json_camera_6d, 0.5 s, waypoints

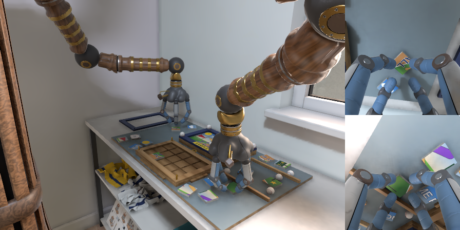R 188 216 789, 9 93 37, -51 -27 82, 43, tips 0 -31 179, 32 0 178, 0 31 179, -31 0 179. L 19 27 1296, 1 95 30, -100 0 2, 43, tips 0 32 179, 31 0 179, 0 -31 179, -31 0 179. Base. Camera 488, 0 -95 -31
{"right": {"position": [0.188, 0.216, 0.789], "rotation": [-0.857, 0.263, -0.443, -0.506, -0.273, 0.818], "gripper": 0.043, "thumb": [0.000, -0.031, 0.179], "index": [0.032, 0.000, 0.178], "middle": [0.000, 0.031, 0.179], "ring": [-0.031, 0.000, 0.179]}, "left": {"position": [0.019, 0.027, 1.296], "rotation": [-0.015, 0.299, -0.954, -1.000, 0.001, 0.016], "gripper": 0.043, "thumb": [0.000, 0.032, 0.179], "index": [0.031, 0.000, 0.179], "middle": [0.000, -0.031, 0.179], "ring": [-0.031, 0.000, 0.179]}, "base": [0.000, 0.000, 0.000]}

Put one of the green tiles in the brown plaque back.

{"right": {"position": [0.187, 0.223, 0.791], "rotation": [-0.857, 0.262, -0.444, -0.508, -0.274, 0.817], "gripper": 0.013, "thumb": [0.000, -0.020, 0.177], "index": [0.019, 0.000, 0.175], "middle": [0.000, 0.018, 0.176], "ring": [-0.018, 0.000, 0.175]}, "left": {"position": [0.019, 0.027, 1.296], "rotation": [-0.018, 0.303, -0.953, -1.000, 0.000, 0.019], "gripper": 0.043, "thumb": [0.000, 0.032, 0.179], "index": [0.031, 0.000, 0.179], "middle": [0.000, -0.032, 0.179], "ring": [-0.031, 0.000, 0.179]}, "base": [0.000, -0.001, 0.000]}
